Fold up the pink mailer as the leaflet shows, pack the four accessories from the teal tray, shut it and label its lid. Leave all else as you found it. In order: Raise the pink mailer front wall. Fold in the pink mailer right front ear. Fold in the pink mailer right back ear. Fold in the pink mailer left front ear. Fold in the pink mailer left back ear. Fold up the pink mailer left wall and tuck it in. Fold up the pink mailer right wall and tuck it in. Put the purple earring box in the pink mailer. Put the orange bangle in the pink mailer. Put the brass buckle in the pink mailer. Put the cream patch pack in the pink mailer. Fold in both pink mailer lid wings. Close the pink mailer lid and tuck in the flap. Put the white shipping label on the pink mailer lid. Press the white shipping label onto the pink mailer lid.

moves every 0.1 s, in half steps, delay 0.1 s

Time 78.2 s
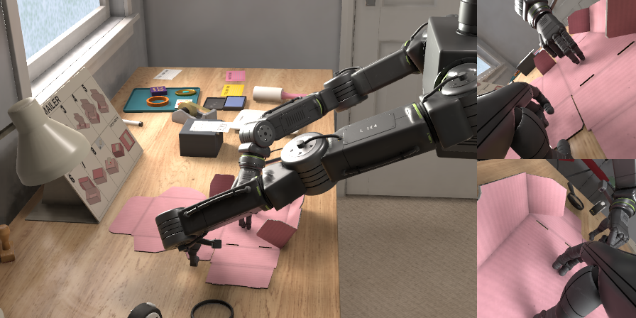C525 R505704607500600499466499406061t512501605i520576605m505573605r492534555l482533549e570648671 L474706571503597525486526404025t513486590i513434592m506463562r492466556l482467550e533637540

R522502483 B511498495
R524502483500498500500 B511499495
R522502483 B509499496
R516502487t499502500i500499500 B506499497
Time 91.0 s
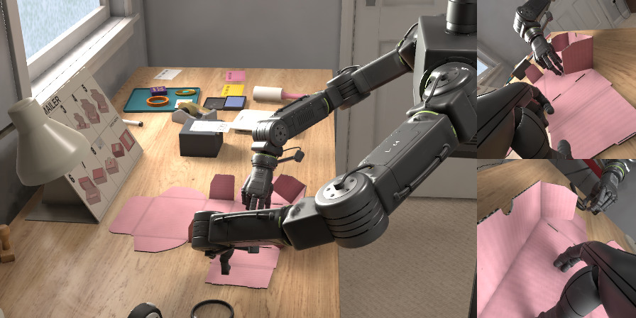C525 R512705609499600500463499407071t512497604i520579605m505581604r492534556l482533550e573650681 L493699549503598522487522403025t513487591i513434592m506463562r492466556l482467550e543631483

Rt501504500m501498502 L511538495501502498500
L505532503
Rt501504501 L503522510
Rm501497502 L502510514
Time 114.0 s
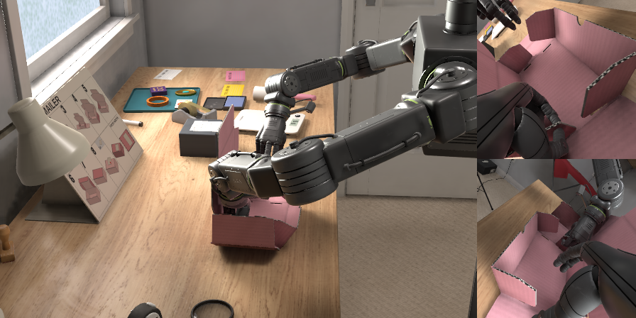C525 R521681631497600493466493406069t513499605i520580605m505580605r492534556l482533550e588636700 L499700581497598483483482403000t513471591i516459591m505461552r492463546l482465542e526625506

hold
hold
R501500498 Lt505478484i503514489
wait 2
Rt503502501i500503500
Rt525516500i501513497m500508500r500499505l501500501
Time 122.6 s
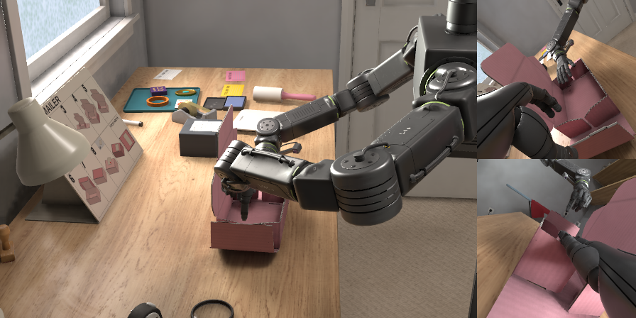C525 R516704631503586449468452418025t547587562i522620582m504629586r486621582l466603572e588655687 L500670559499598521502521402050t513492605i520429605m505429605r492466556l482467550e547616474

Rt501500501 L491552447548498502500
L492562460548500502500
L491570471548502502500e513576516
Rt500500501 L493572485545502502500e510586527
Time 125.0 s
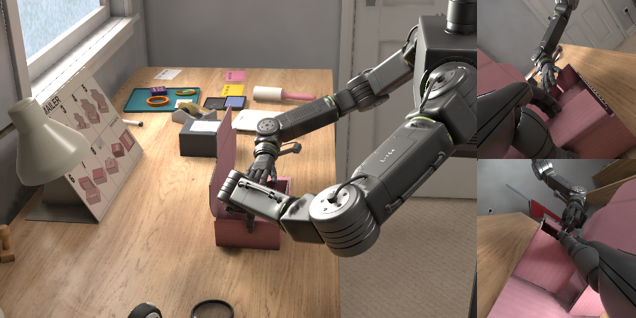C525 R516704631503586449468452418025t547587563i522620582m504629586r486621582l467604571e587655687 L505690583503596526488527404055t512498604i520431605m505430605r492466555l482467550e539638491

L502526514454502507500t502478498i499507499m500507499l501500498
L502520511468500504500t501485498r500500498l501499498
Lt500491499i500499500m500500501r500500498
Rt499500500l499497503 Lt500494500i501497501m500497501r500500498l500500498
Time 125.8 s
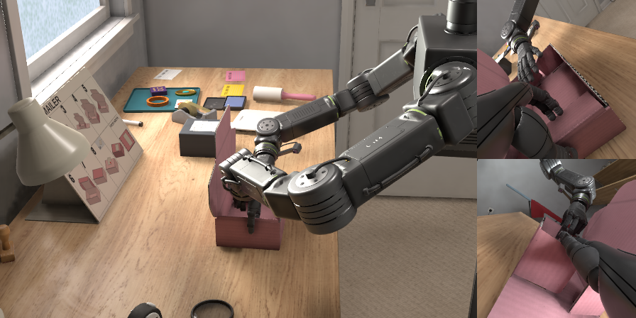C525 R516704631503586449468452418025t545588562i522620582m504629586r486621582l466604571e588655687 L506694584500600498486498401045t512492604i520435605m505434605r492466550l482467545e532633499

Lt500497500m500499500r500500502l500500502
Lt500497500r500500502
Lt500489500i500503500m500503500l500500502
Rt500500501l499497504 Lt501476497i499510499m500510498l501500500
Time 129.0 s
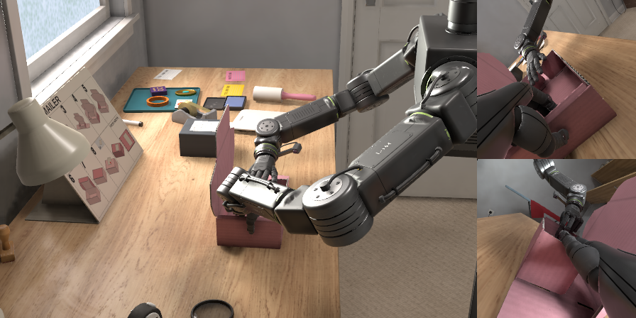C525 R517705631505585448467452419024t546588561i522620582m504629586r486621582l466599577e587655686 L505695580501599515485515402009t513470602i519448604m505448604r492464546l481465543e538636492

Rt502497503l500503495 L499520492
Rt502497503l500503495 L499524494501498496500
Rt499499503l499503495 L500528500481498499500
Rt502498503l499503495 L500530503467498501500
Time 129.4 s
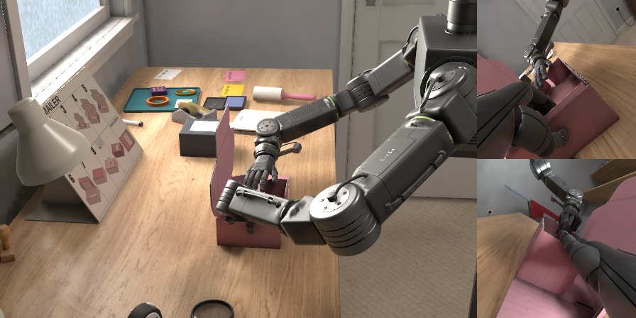C525 R517705631505585448467452419025t546587562i522620582m504629586r486621582l467601575e587655687 L505695580502596526485527405010t513470602i519448605m505447605r492463548l481465543e540639491

Rt498499503l499503494 L499532504460498501500
Rl499504493 L500532503470498498500
Rl499504493
Rl499504493
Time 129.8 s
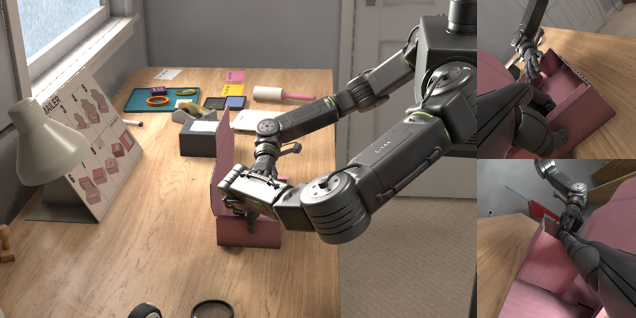C525 R517705631505585448467452419024t544588562i522620582m504629586r486621582l467603572e587655687 L505696580499600509485508401007t513470602i519450604m505450604r492464545l481465543e536635494

Rl499503493 L501530498496500495500m500504498
Rl499503493 Lt501489497
Rl499503493
Rl499503493
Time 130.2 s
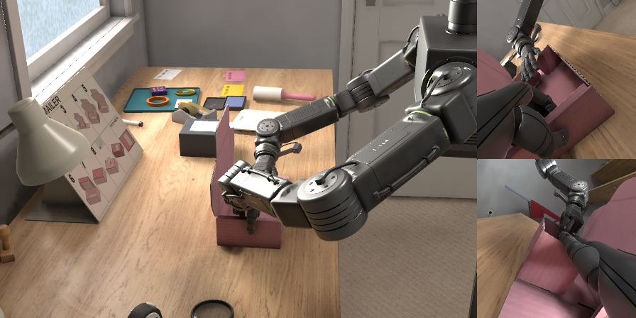C525 R517705631505585448467452419024t543588562i522620582m504629586r486621582l466606567e587655687 L505696580498600506485505401006t513470602i519452604m505451603r492464545l481465543e535634494

Rt500499503l500502494 Lt501489496
Rt500499502l500501495
Rt499499502l500501497
Rl500501496
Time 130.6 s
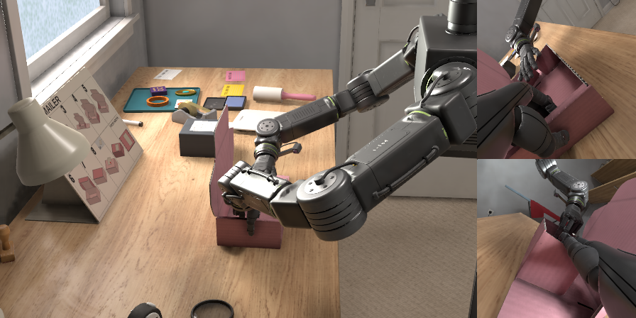C525 R517705631505585448467452419024t543588563i522620582m504629586r486621582l465609563e587655687 L505696580498600505485505401006t513471603i519453603m505452603r492464545l481465543e535634494

Rt500499502l500498500
Rl500498502 L500522497t502482493i500506498m499505498
Rt501499501l500497504 L500516497505500493500t504474487i499510496m499509496
Rl500498504 L501510496t504473486m499509495
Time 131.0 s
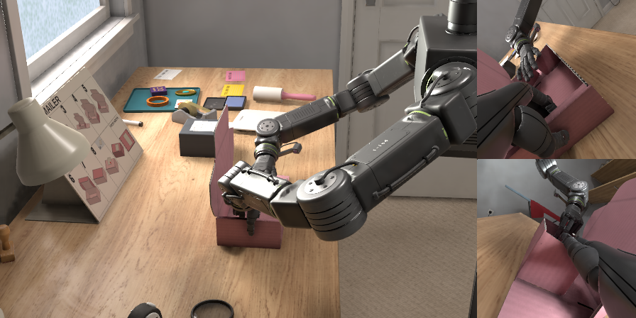C525 R517705631505585448467452419024t542588563i522620582m504629586r486621582l465608562e587655687 L505696580499600505485505401005t513471602i519453603m505453602r492464545l481465543e535634494

Rl500498504 L501504496507498493500t504471485i498513495m499512495
Rl501498504 L500500497507498493500m500512494
L500500497506498495500
Rl501499503
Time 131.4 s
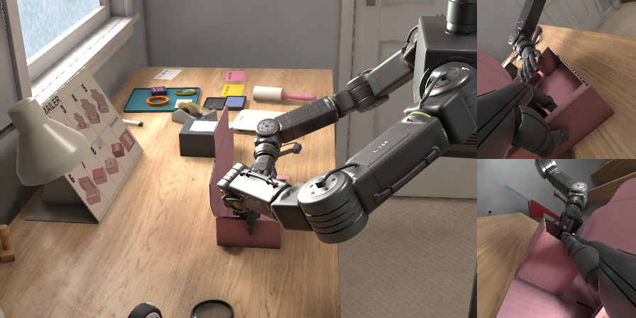C525 R517705631505585448467452419024t542588562i522620582m504629586r486621582l466605567e587655687 L505696580500600509485509402004t513470602i520453604m503453603r492463546l481465543e536635493

Rl500499502 Li496514493
Rl500499502 L501504498
Rl500499502 L501508498
Rl500499502 L501512498
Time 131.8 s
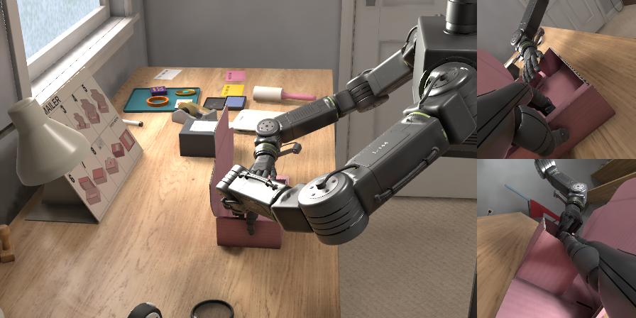C525 R517705631504585448467452419024t543588562i522620582m504629586r486621582l466604570e588655687 L505696580501599510485510402004t514469603i516453604m507453603r492463547l481465543e536635493

L501516498
Rl500499502 L501520498
L501524498
L502526497
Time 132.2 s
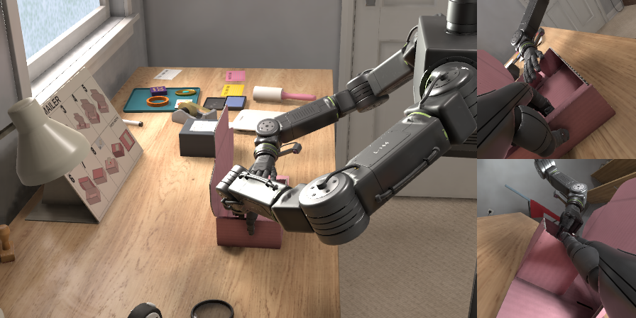C525 R517705631505585448467452419024t542588562i522620582m504629586r486621582l466603572e587655687 L505696580501599510485510402004t514470603i515454604m507453603r492463546l481465543e537635493

Rl501498503
Rl501500500 L502526497
Rl500501499
hold
Rl499501498
Rl500498502 L497502500500500500500
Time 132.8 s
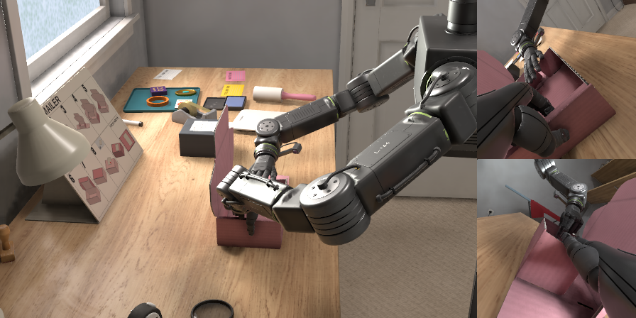C525 R517705631505585448467452419024t542589562i522620582m504629586r486621582l467603572e587655687 L505696580500599511485510402004t514470603i515454604m507453603r492463546l481465543e537635493

Rl500500499
Rl500502497 L497502500
Rl499503495
Rl499502495 L500500500500500500500
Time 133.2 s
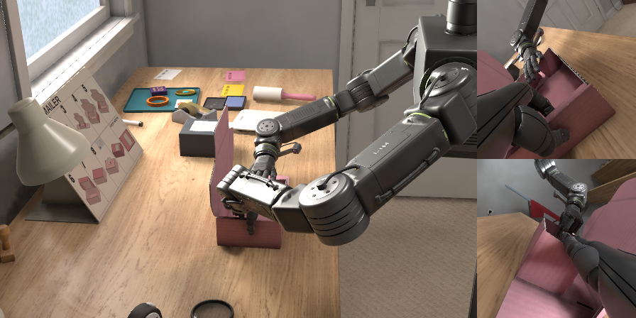C525 R517705631505585448467452419024t542588562i522620582m504629586r486621582l467601574e587655687 L505696580500599510485510402004t514470603i515454604m507453603r492464547l481465543e537635493

hold
hold
Rl500501497
Rl500501499
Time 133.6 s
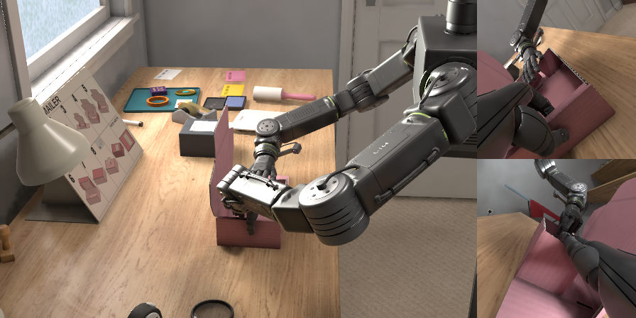C525 R517705631504585448467452419024t542588562i522620582m504629586r486621582l466603570e587655687 L505696580500599510484510402004t514470603i515454604m507453603r492464547l481465543e537635493

R503508495 Lt502483493i501508497m498507497
R502502490 Lt500498500i500501500m500501500
R502490487 Lt500501500i500499500m500499500
R501470488l500500501 Lt500501500i499499500m501499500
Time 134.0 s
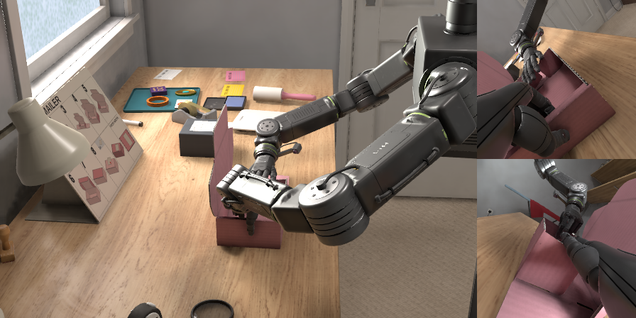C525 R517705631505585448467452419024t542588563i522620582m504629586r486621582l466604569e588655687 L505696580500599510485510402006t513471603i516453604m506452604r492464547l481465543e537635493

R502452494504498498500 L500498500498498499500t500501499i499498499m501498499
R504440501513498502500t502500500l501499502 L504488501495496497500t500502500i499497500m501498500
R508438503525498506500t503500499l501499502 L508468503490494498500t500508500i500491500m501491500r500501502l500500501
R510440502534498507500t504500499l500499502 L509434509486492500500t500509501i501490501m500491501r500501503l501502503
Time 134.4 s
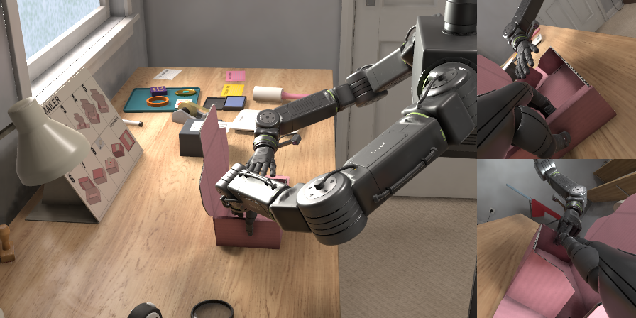C525 R516699630506587451467455417025t543588564i522620582m504629586r486621582l466604570e588652690 L504696580500600509486509401010t513473603i516452604m507450604r492464547l481465543e536635493

R510440502541498507500l500500501 L510422527480488501500t499506501i501491501m499493501r500503504l500501503
R510442502543498508500 L513436561474482502500i503495501m499497501r500501505l501502504
R509444504545498509500t501500500e485440528 L515474586473480500500i502497501l500500503
R509446504543500508500e482444522 L515518594474482502500i502499500r500499503l500500501
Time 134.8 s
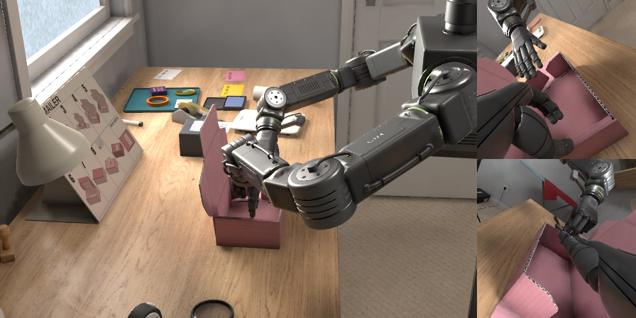C525 R518688631502597474470476408025t547587563i522620582m504629586r486621582l467603572e588643696 L506684585500600497493497400028t513481604i518441605m506441605r492466552l482467547e532629495

R507456505536500508500e482454515 L514554578482486502500i501499500r500500502l500500501
R506470502 L511582547l501501502
Rt499501500 L508588520
L504576505r500500501
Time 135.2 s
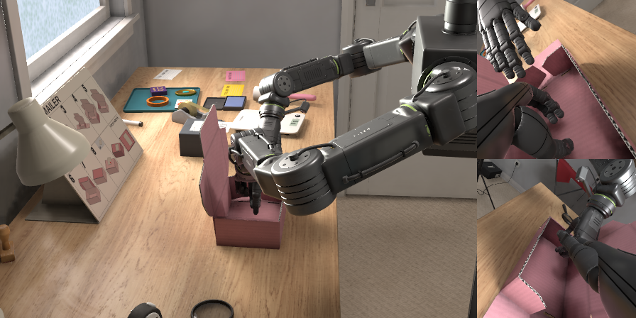C525 R519682633498600492470492405025t548587563i522620582m504629586r486621582l467603572e586635699 L508693597501599486501486401028t512481604i519440605m506440605r492466555l482467549e527631510

L503558500
L501544498
R501500498 L501536498e501512508
L501532498
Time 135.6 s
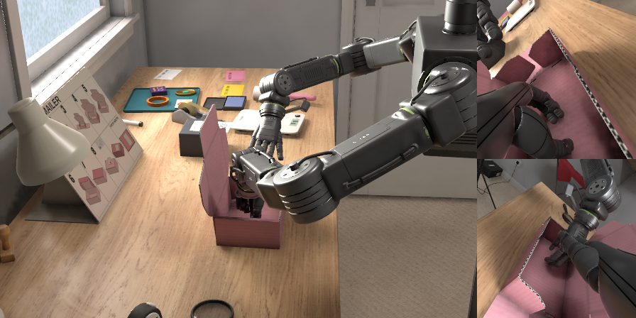C525 R519681633498600493470493405025t546587563i522620582m504629586r486621582l467603572e586635700 L508703597501599486501486401028t512481604i519440605m506440605r492466556l482467550e528636512

L502528497
Li501498501m499498501
hold
L501524491496500499500i501495502m500495502
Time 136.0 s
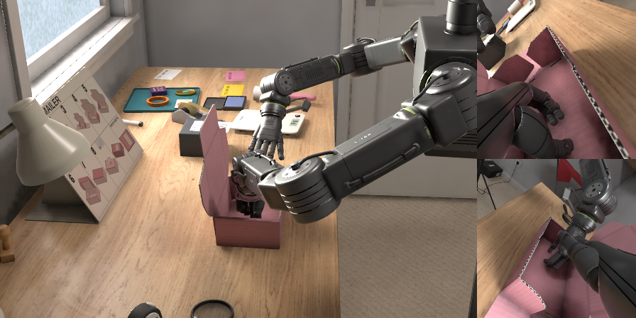C525 R519681633498600493471492405025t547587563i522620582m504629586r486621582l467603572e585635700 L508704598500599488501488401025t512481604i519444604m505444604r492466556l482467550e528637513

Lm500494502
Li501493503
Lm500493502
Li501492503m500492503
Li501491503
Li502490503m500492503
R497498498 Li502490503
L503526492i502489503
R498500499 Lm500492502
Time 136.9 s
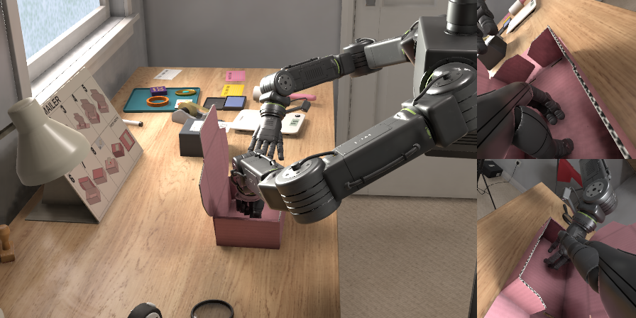C525 R519681632498600493471492405025t547587563i522620582m504629586r486621582l467603572e585635699 L508704598500599489501489401026t512481604i520443605m505441605r492466556l482467550e528637513

Li502488502m501492502
Li502487501
Li502486501
Rt508495503i499497504m500495505 Li501486502
Rt519475516i495488512m499467519r500487510l500495505 Li501485502
Rt513450531i492477518m500426510r503444517l504468516 Lm501493503
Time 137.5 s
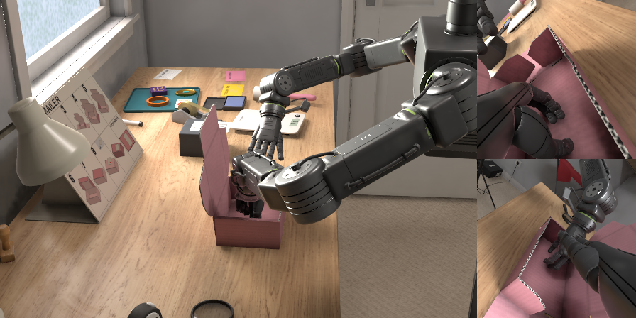C525 R519681632498600493471492405025t548586563i522620582m504628587r486621582l467603572e585635699 L508704598500599489502489401027t512481604i520443605m505440605r492466556l482467550e528637513

Rt486430538i492476516m501420478r505418491l512438503 Li501484502
Rt455427526i496481510m502447461r505433462l514439475
Rt456453512m501481470l506464464 Li501483502
Rt473473499 Lm501494503
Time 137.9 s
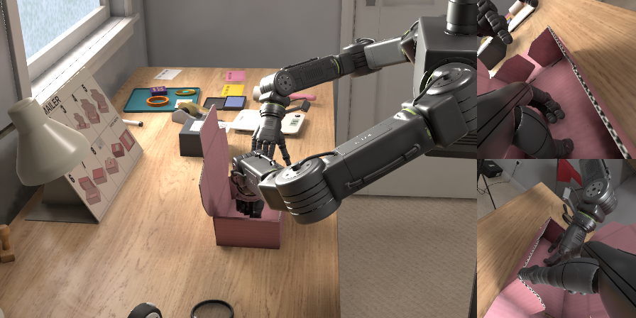C525 R519681632498600493471492405038t544517604i513594602m504541577r491539578l477541576e585635699 L508704598500599489501489401028t512481604i520443605m505439605r492466556l482467550e528637513

Rm500499494r501499494 Li501482501
Rt493494498r500500496l501501497
Li501481501
Lm501495504
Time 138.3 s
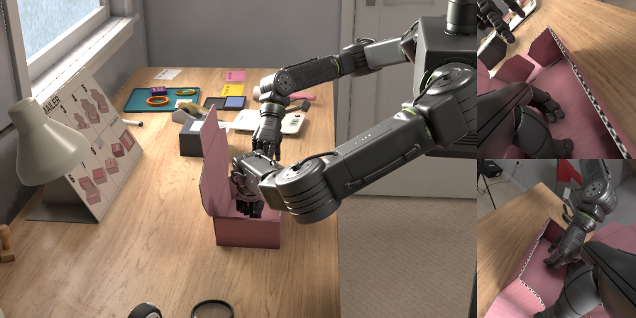C525 R519681632498600493471492405061t516490603i513590603m505537563r492533557l482532551e585635699 L508704598500599489501489401028t512481604i520442605m505439605r492466556l482467550e528637513

Li501481502
Li501480502
Li501480501
hold
Li501479500
Lm501495503
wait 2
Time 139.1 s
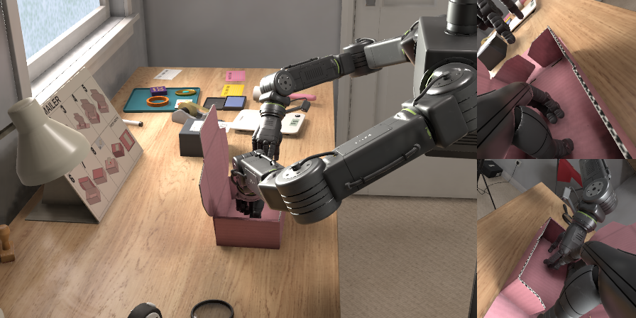C525 R519681632498600493471492405062t513489603i513590603m505537563r491533555l482533550e585635699 L508704598499599489501489401029t512481604i520440605m505440606r492466556l482467550e528637513

hold
Li502480500
hold
hold
hold
Lm500495502
hold
Li502482501m500496502
hold
hold
Li502483501
hold
hold
hold
Li502484501
Lm500497502
hold
Li503484501
hold
Li503485501
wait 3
Li503485502
hold
Li503486502
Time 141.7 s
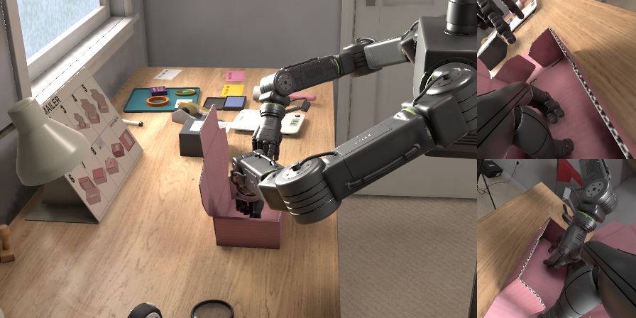C525 R519681632498600493471492405062t513489603i513590603m505537563r491533555l482533550e585635699 L508704598500599489501489401029t512481604i520440606m506440606r492466556l482467550e528637513

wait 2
Li503485500
hold
Lm500497500
hold
Li502486501
hold
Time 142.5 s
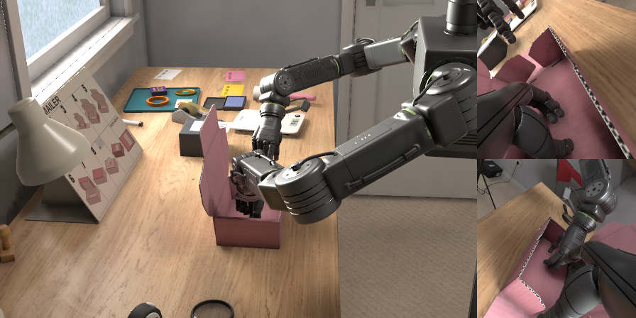C525 R519681632498600493471492405062t513489603i513590603m505537563r491533555l482533550e585635699 L508704598500599489501489401029t512481604i520440605m505440605r492466556l482467550e528637513

Lm499497501
hold
hold
hold
hold
hold
Lm500498502
hold
hold
Li503487502
Lm501497501
hold
hold
hold
hold
hold
hold
Li502487501m500498501
hold
hold
hold
hold
hold
Li502487502
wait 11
Li501487501
hold
hold
hold
hold
hold
hold
hold
hold
Li502487502
hold
hold
hold
Lm500498500
hold
hold
Li502486501
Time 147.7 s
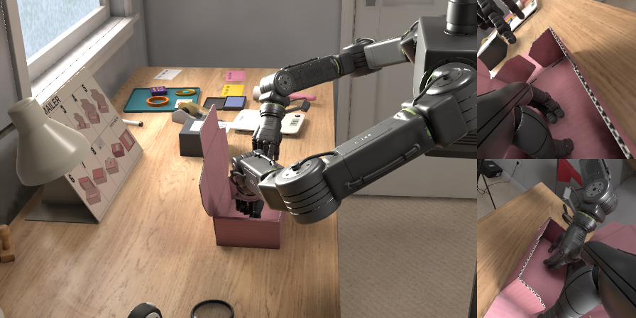C525 R519681632498600493471492405062t513489603i513590603m505537563r491533555l482533550e585635699 L508704598500599489501489401029t512481604i520440606m505439605r492466556l482467550e528637513

hold
hold
Lm501500500
hold
hold
hold
hold
Lm499501501
hold
hold
hold
hold
Li503486501
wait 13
Li503485502
hold
hold
R498506523t500505501i499490499
R496512551497500500500t500509500i499483491
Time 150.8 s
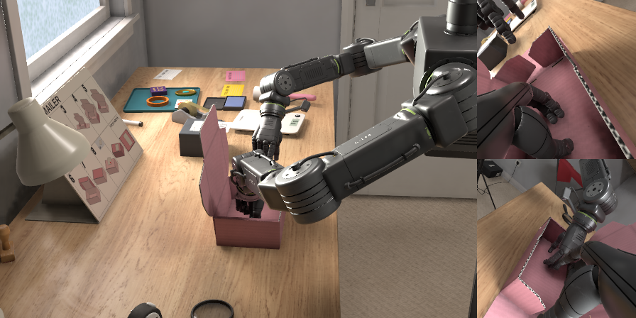C525 R519681632498600493471492405061t513489603i513589604m505537563r491533555l482533550e585635699 L508704598500599489501489401029t512481604i520440606m505440606r492466556l482467550e528637513

R494522589493500503500t500512495i500483487
R493532610490500503500t500513489i501489490
R492550619488498504500t500511488i500497496
R493568615485494504500t500509492 Li503485501
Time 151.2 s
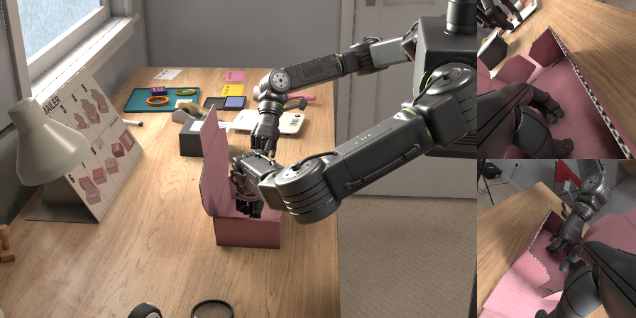C525 R518685647496599489471488405035t513506597i513568592m505537563r491533555l482533550e590635702 L508704598500599489501489401029t512481604i520440606m505440606r492466556l482467550e528637513

R491584599482490505500t500505500i501493499m500500499l501500499
R492590580484488506500t500499500i501497500m501500500l501500500
R495580553488490504500t500502498i500499500
R496564529493492503500t500502497
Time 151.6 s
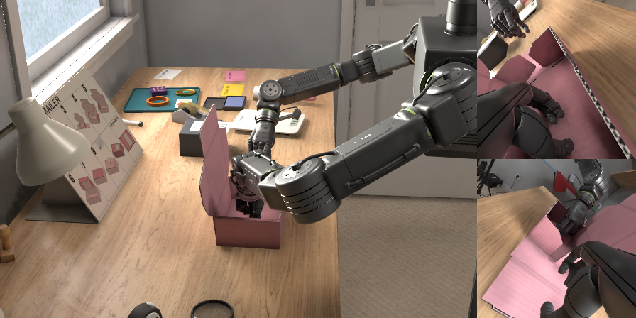C525 R517698662495598478477478405028t513510593i514564591m505537562r491533555l482533550e592640700 L508704598500599489501489401028t512481604i520440606m505440606r492466556l482467550e528637513

R496548512t500501499i500499499e481516482
R499538502i500500499m499500500
R497524493t500501500i500501500 Lm500499500
R496512488i500501501
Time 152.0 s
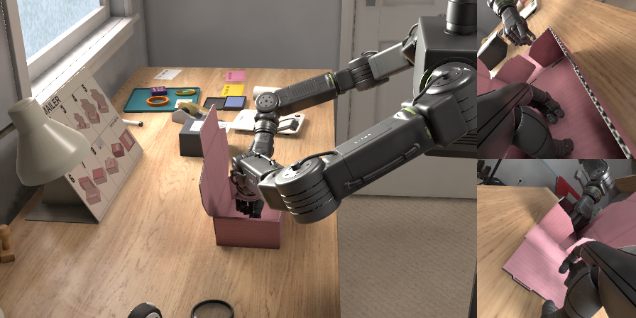C525 R516706665495597476479475405026t513512591i513565591m505537562r491533555l482533550e589644697 L508704598500599489501489401028t512481604i520440605m505440606r492466556l482467550e528637513

R497506483
R498502482 Li503485501
R498502486
hold
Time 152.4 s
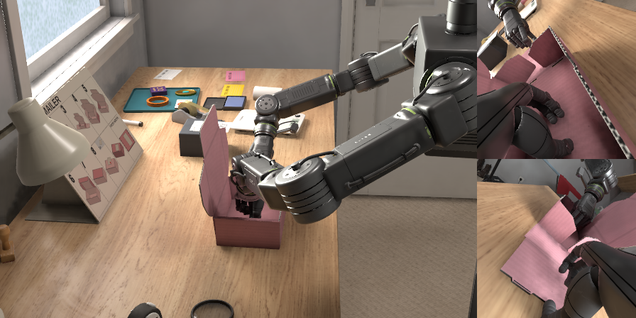C525 R516707663494597477479476405027t513512591i513566592m505537562r491533555l482533550e589644696 L508704598500599489502489401029t512481604i520440605m505440605r492466556l482467550e528637513

hold
Rt501502499 Lm500499500
hold
Li503484501
R499500492t501503499
R499496492 Li502484501
R500490490
R500486490t502503499 Li502483502m500499501
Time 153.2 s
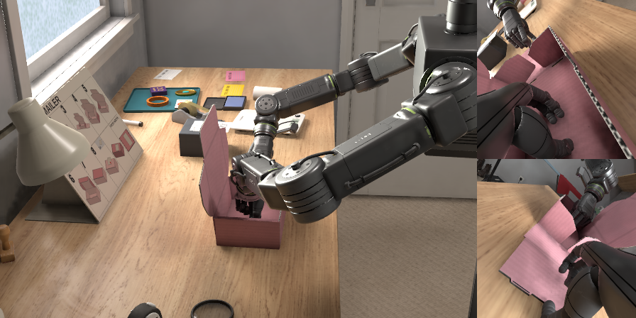C525 R516707663495597477479476405027t513512591i513566592m505537562r491533555l482533550e589644696 L508704598500599489501489401028t512481604i520441605m505440605r492466556l482467550e528637513

R498480489t502504499
R499478487t502504498
R498474486t502505498
R499472484 Lm500498501
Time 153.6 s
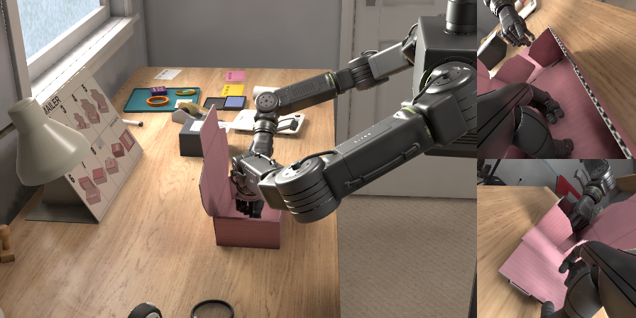C525 R516704663494597477479476405028t513511591i513566592m505537562r491533555l482533550e589643697 L508704598500599489501489401028t512481604i520441605m505440605r492466556l482467550e528637513

R498468482t502506498
R497466476t502506497
R497466473 Lm501498501
R496466468 Li503482501
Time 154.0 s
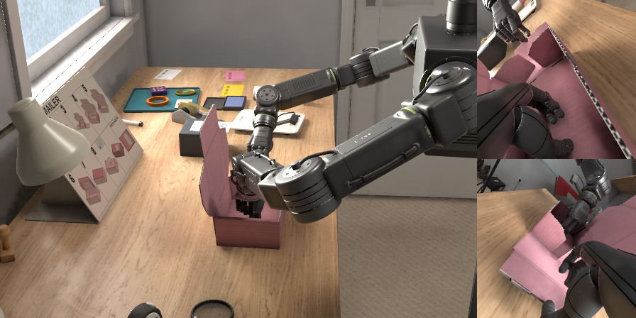C525 R516699661494597477479476405026t514512590i513566592m505537562r491533555l482533550e590641698 L508704598500599489501489401028t512481604i520440605m505440605r492466556l482467550e528637513

R496474468
hold
Rt502501500
hold
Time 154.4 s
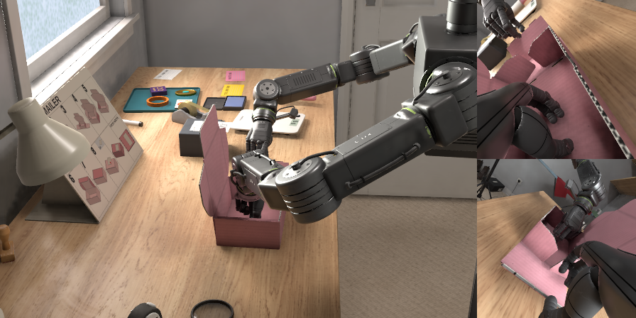C525 R515694657494597477479477405022t514517589i513566592m505537562r491533555l482533550e590640699 L508704598500599489501489401029t512481604i520440605m506440605r492466556l482467550e528637513

Rt502499501
Rt502498501 Li502484501
R500502490
R498498479t502498501 Li502484502
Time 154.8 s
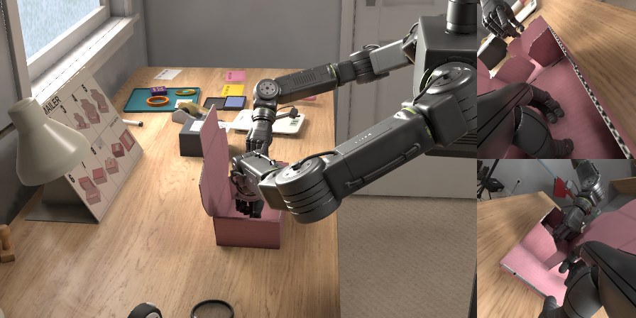C525 R515693657494597477479476405023t514516589i513566592m505537562r491533555l482533550e590640699 L508704598500599489501489401029t512481604i520440605m506440605r492466556l482467550e528637513

R495494465
R494498449t501499500 Li502484502
R491506440t501500500e485506490 Lm500499501
R490514434
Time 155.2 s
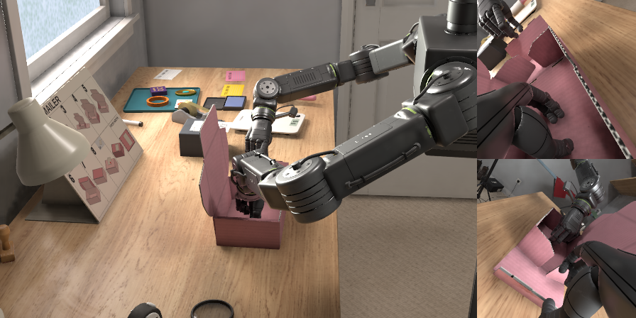C525 R514692654494597477479477405025t514513590i513566592m505537562r491533555l482533550e589640699 L508704598500599489501489401029t512481604i520440606m506440605r492466556l482467550e528637513

R490524437t503499501
R490532441t502496502
R493532451t502492503
R493518468t501494502 Lm499501500
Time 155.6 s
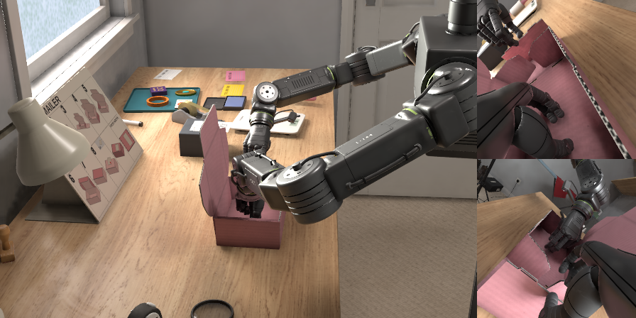C525 R513693644495597478479477405022t515517590i513566592m505537562r491533555l482533550e586641696 L508704598500599489502489401030t512481604i520440606m506439606r492466556l482467550e528637513

Rt500497501
R501500506506502499500 Li503484500
R504500522511502498500t499500500
R507500535517502497500t499501499
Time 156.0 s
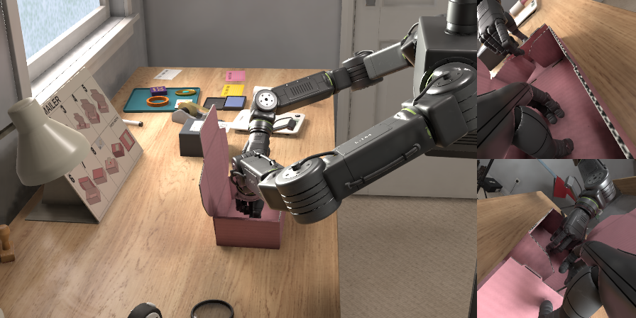C525 R512695640495597477479477405029t515510591i513566592m505537562r491533555l482533550e585643695 L508704598500599489501489401029t512481604i520440606m505440606r492466556l482467550e528637513

R508500540518502495500t499502499 Li503485501
R508500540521502495500t500502499 Lm500500501
R506500536518502495500
R504500525512502496500
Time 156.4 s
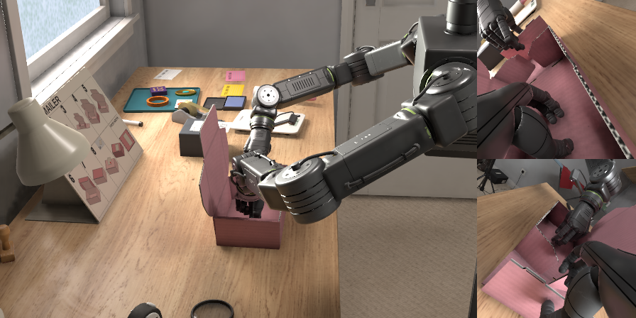C525 R514695646496599486478485404027t514511591i513566592m505537562r491533555l482533550e586640697 L508704598500599489501489401029t512481604i520440605m505440605r492466556l482467550e528637513

Rt501501500 Lm501500501
R500500503503500500500
R500500500 Li502485502
Rt501501500
